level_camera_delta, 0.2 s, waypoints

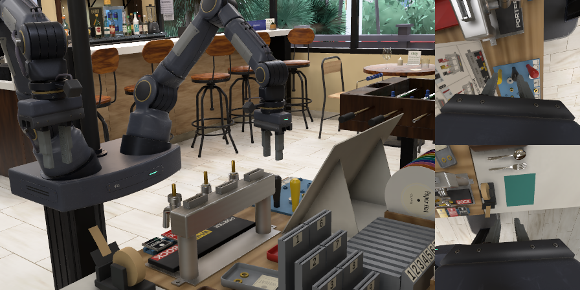R -318 268 966, 0 100 0, -64 0 -77, 30. L 137 400 1405, 0 100 0, -56 0 83, 42. Base. Camera 579, -1 25 97, 100 4 0

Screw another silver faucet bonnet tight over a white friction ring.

R500500500500500500500 L539531540500476500500
